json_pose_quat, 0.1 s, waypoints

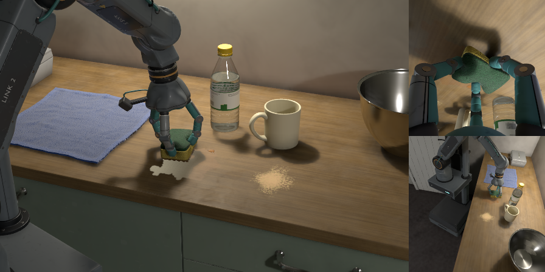R 59 520 23, 11 6 -99, -47 88 0, 49, tips 0 -33 147, 27 15 147, -30 15 147. Camera 940 -411 723, -57 67 -47, 76 65 -1
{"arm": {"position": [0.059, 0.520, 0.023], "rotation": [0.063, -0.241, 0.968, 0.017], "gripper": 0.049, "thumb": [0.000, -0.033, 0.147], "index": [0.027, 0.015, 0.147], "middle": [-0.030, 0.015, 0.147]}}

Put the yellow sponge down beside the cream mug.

{"arm": {"position": [0.078, 0.542, 0.022], "rotation": [0.058, -0.253, 0.966, 0.016], "gripper": 0.034, "thumb": [0.000, -0.030, 0.146], "index": [0.024, 0.014, 0.146], "middle": [-0.023, 0.014, 0.146]}}
